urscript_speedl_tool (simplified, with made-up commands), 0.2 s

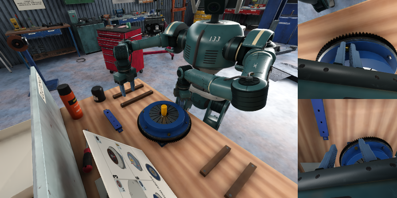R -131 403 606, 1 100 1, 66 -1 75, 54. L 155 508 593, -1 100 -1, 12 -1 -99, 11. Base. Camera 593, -3 60 80, 100 5 0

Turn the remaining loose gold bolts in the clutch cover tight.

right: speedl(in_tool([0.001, -0.002, -0.001, 0.00, 0.00, 0.00]), a=5)
right: rq_move(116)
left: speedl(in_tool([0.000, 0.000, 0.000, 0.00, 0.00, 0.00]), a=5)
left: rq_move(255)
set_base([0.000, 0.000, 0.00])
